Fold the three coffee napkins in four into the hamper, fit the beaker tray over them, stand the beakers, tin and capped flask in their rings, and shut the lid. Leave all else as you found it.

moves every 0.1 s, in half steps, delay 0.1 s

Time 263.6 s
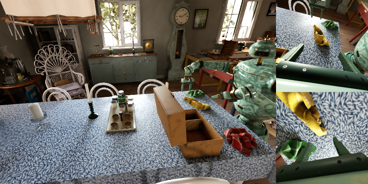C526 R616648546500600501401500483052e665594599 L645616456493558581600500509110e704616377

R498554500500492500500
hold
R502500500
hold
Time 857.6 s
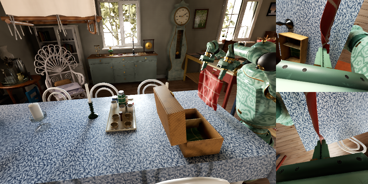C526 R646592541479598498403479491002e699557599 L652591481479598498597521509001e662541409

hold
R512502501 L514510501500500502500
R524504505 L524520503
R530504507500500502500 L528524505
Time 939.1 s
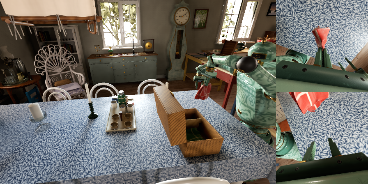C526 R652642550479572434404498528040e727596620 L640614504495600502468497595003e653550432

R500498500
hold
hold
hold
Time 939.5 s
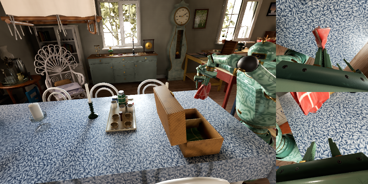C526 R652641550478571433404499529040e727597620 L640613504494600502466496594003e654549432

R502500498 L502498500
hold
hold
hold
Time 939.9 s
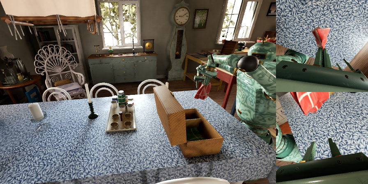C526 R652641549478571433404499529040e727597620 L640613504494600502466496594003e654549432

hold
hold
R503488488494506502500 L494488492502492502500
R505476478488510505500 L487476485502484504500
R507470474486512505500 L487468481502482506500
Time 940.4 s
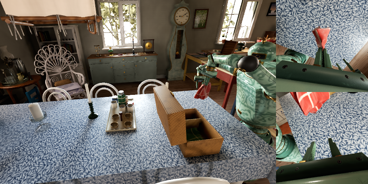C526 R652641549477569432405499531040e728597620 L639613504494600502464496593003e654549431

R509472474486512505500 L487470481502482506500
R509472474484510505500 L485470481502482506500
R507474476484510505500 L485472483500482506500
R505482486 L491482488
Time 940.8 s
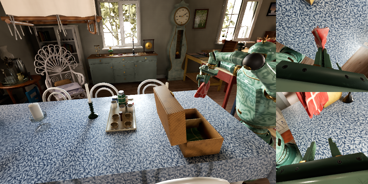C526 R653634542468560427408499540040e733597621 L636605499489599503451492587003e658544427

R502494494
hold
R500500500 L500498500
R502498500
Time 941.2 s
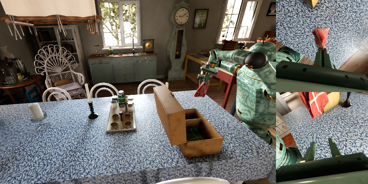C526 R654633541466558426409499541040e733597621 L635604498488599502449492585003e658543427

hold
hold
R504488490494506502500 L494488492502492502500
R505478480488510505500 L489478484502484504500
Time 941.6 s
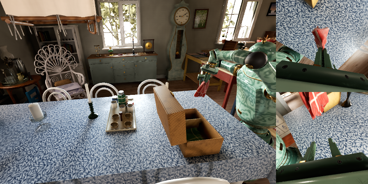C526 R654632541465557426409499542040e734597621 L634604498488599502448492585003e659543426

R505482484 L493482488
R504494494496502500500 L498492496
hold
hold
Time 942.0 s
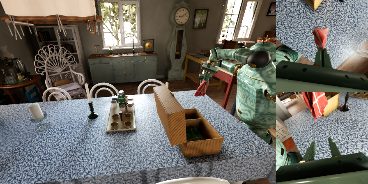C526 R654630538461553424411500545040e735597621 L633601496486599502443490582003e660542425

hold
hold
hold
R500498500
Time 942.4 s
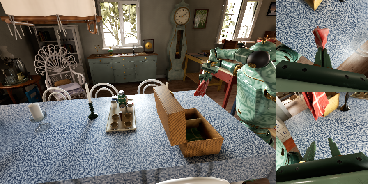C526 R654630538462553424411500545040e735597621 L633601496486599502443490582003e660542425

hold
hold
hold
hold
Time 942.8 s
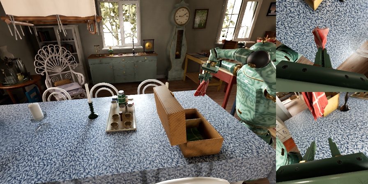C526 R654630538462553424411500545040e735597621 L633601496486599502443490582003e660542425

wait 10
R498504506508492498500 L506512510500508498500
R493508512516486497500 L511524518500516498500
R489510517518484495500 L511528522500518496500
R491508516518482495500 L513528521500518496500
